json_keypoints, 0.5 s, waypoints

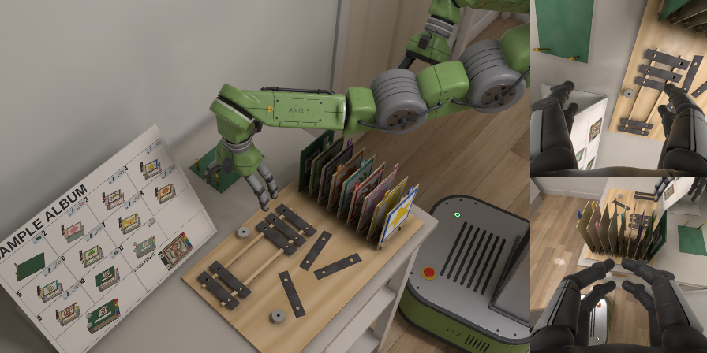R 327 203 218, 3 71 -71, 100 -3 2, 8, tips 18 -12 147, 18 12 147, -18 12 146, -18 -12 146. L 556 534 125, 0 0 -100, -100 0 0, 126, tips 18 72 146, 18 -71 147, -18 -71 147, -18 71 147. Base. Camera 94 1185 1236, 31 -51 -80, -86 -51 -1
{"right": {"points": [323.6, 117.9, 302.6, 313.3, 203.0, 217.5, 341.7, 202.3, 218.0], "thumb": [18.4, -12.5, 146.8], "index": [18.4, 11.9, 146.9], "middle": [-18.4, 12.1, 146.3], "ring": [-18.4, -12.1, 146.3]}, "left": {"points": [556.0, 534.0, 245.5, 482.9, 534.1, 125.5, 629.0, 534.2, 125.5], "thumb": [18.4, 71.7, 146.4], "index": [18.4, -70.9, 146.7], "middle": [-18.4, -70.9, 146.7], "ring": [-18.4, 71.3, 146.9]}, "base": [0.0, 0.0, 0.000]}

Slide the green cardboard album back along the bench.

{"right": {"points": [324.3, 117.4, 302.4, 313.8, 202.6, 217.3, 342.4, 201.9, 217.9], "thumb": [18.4, -13.1, 146.7], "index": [18.4, 12.1, 147.0], "middle": [-18.4, 11.8, 147.1], "ring": [-18.4, -11.9, 147.1]}, "left": {"points": [556.8, 533.5, 245.3, 483.8, 533.7, 125.3, 629.9, 533.8, 125.3], "thumb": [18.4, 71.3, 147.0], "index": [18.4, -71.2, 146.6], "middle": [-18.4, -71.2, 146.6], "ring": [-18.4, 71.1, 146.6]}, "base": [-3.2, 67.6, -0.187]}
